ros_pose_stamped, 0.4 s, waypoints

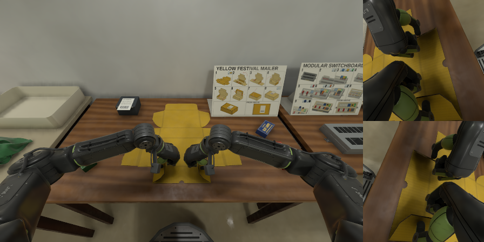R 364 -64 39, -8 -23 -97, 30 92 -24, 7, tips 16 21 106, 21 42 63, 6 44 74, -10 40 67, -21 39 60. L 371 61 39, -7 24 -97, -31 92 25, 7, tips 16 -21 106, 21 -42 63, 6 -44 74, -10 -40 67, -21 -39 60. Base. Head 0 45. Camera 105 0 584, 71 0 -71, 0 -100 0
right_pose: {position: {x: 0.3641, y: -0.0644, z: 0.0389}, orientation: {x: -0.156, y: -0.980, z: 0.121, w: 0.020}}
right_gripper: {position: 0.0070}
right_thumb: {thumb_x: 0.0164, thumb_y: 0.0209, thumb_z: 0.1064}
right_index: {index_x: 0.0207, index_y: 0.0421, index_z: 0.0633}
right_middle: {middle_x: 0.0065, middle_y: 0.0436, middle_z: 0.0743}
right_ring: {ring_x: -0.0100, ring_y: 0.0400, ring_z: 0.0666}
right_little: {little_x: -0.0213, little_y: 0.0393, little_z: 0.0600}
left_pose: {position: {x: 0.3709, y: 0.0611, z: 0.0395}, orientation: {x: 0.162, y: -0.979, z: -0.124, w: 0.017}}
left_gripper: {position: 0.0073}
left_thumb: {thumb_x: 0.0161, thumb_y: -0.0207, thumb_z: 0.1061}
left_index: {index_x: 0.0209, index_y: -0.0421, index_z: 0.0631}
left_middle: {middle_x: 0.0059, middle_y: -0.0438, middle_z: 0.0743}
left_ring: {ring_x: -0.0100, ring_y: -0.0402, ring_z: 0.0666}
left_little: {little_x: -0.0213, little_y: -0.0393, little_z: 0.0601}
base: {forward: 0.0000, left: 0.0000, turn_left: 0.000}
head: {pan: -0.001, tilt: 0.785}

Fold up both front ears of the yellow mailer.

right_pose: {position: {x: 0.3630, y: -0.0623, z: 0.0017}, orientation: {x: -0.156, y: -0.980, z: 0.119, w: 0.018}}
right_gripper: {position: 0.0067}
right_thumb: {thumb_x: 0.0172, thumb_y: 0.0213, thumb_z: 0.1061}
right_middle: {middle_x: 0.0065, middle_y: 0.0435, middle_z: 0.0736}
right_ring: {ring_x: -0.0101, ring_y: 0.0400, ring_z: 0.0658}
right_little: {little_x: -0.0210, little_y: 0.0389, little_z: 0.0599}
left_pose: {position: {x: 0.3696, y: 0.0591, z: 0.0024}, orientation: {x: 0.162, y: -0.979, z: -0.122, w: 0.015}}
left_gripper: {position: 0.0069}
left_thumb: {thumb_x: 0.0167, thumb_y: -0.0212, thumb_z: 0.1062}
left_index: {index_x: 0.0210, index_y: -0.0422, index_z: 0.0631}
left_middle: {middle_x: 0.0058, middle_y: -0.0438, middle_z: 0.0737}
left_ring: {ring_x: -0.0107, ring_y: -0.0398, ring_z: 0.0662}
left_little: {little_x: -0.0210, little_y: -0.0389, little_z: 0.0599}
base: {forward: -0.0001, left: 0.0000, turn_left: 0.000}
